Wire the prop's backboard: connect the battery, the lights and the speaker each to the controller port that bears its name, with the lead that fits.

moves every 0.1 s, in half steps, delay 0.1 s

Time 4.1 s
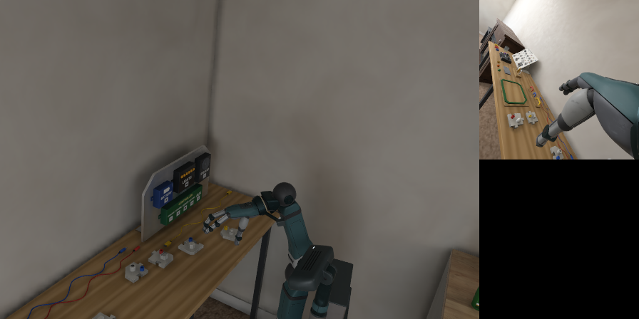C525 R508702543455588483416452476096t515488623i521606624m504606625e580756571

hold
Rm500498500
Ri498500500m500481499
Ri496500500m500456485
Ri495500500m501445462
Rm502460457
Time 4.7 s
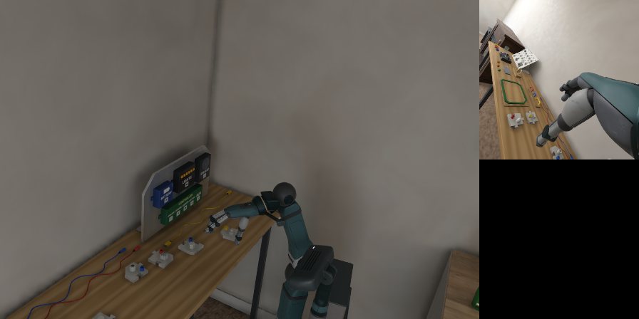C525 R508702543455588483416452476085t515488623i518605624m504571617e580756571

Ri498500500m502483470
hold
Rm500499494
Rm500500495
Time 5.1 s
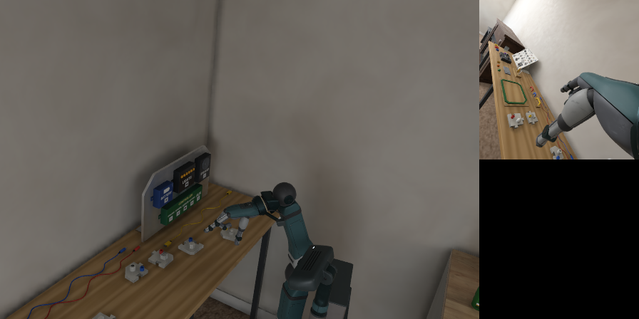C525 R508702543455588483416452476072t515488623i516605624m506543579e580756571

R500498500
R500490500e500490500
R500480500e502480501
R500470500e504470501
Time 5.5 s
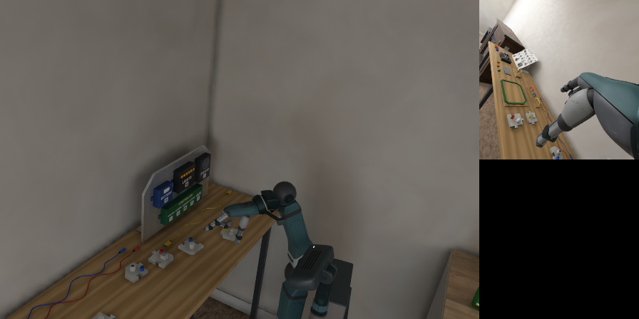C525 R508701543455588483416452476072t515488623i516605624m506544574e580755571

R500464500e502462501
R500456500e490458497
R500448500e468458490
R498452499e477458493
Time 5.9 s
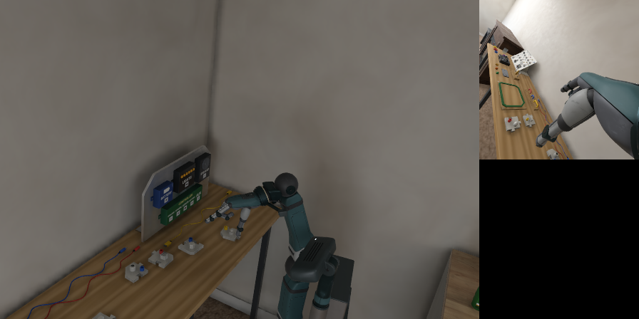C525 R508692543455588482416452476072t515488623i516605624m506544574e579747571

R498454499e487458496
R502456501e498458499
R500458500e498458499
R502460501e506458502
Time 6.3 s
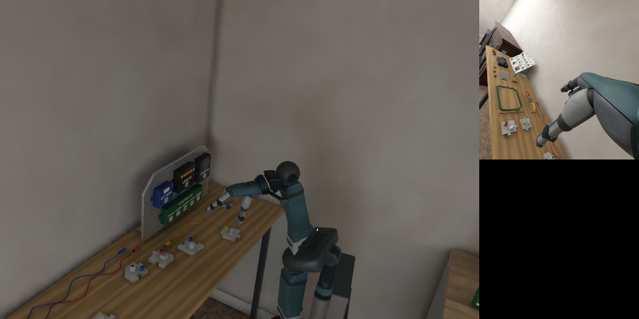C525 R508682543455588483416452476072t515488623i516605624m506544574e575738569

R500458500e502458501
R500460500e506458502
R500458500e498458499
R502458501e502458501
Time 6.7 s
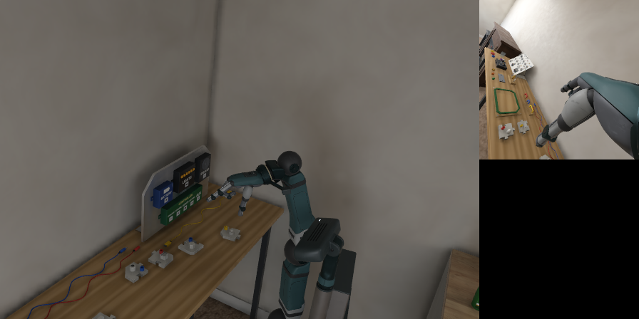C525 R508674543455588483416452476072t515488623i516605624m506544574e576729569

R498456499e498458499
R500458500e508458502
R500458500e506458502
R502458501e500458500
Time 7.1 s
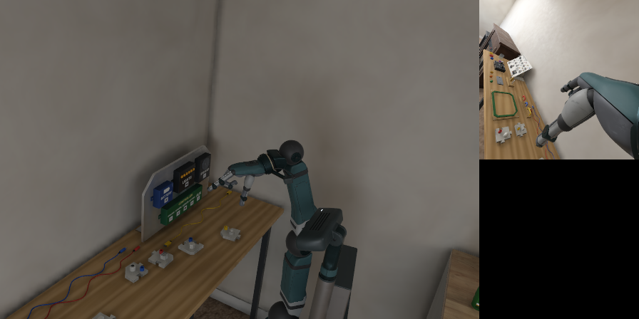C525 R508665543455588482416452476072t515488623i516605624m506544574e576720569

R498458499e494458498
R498458499e498458499
R500458500e508458502
R502458501e508458502
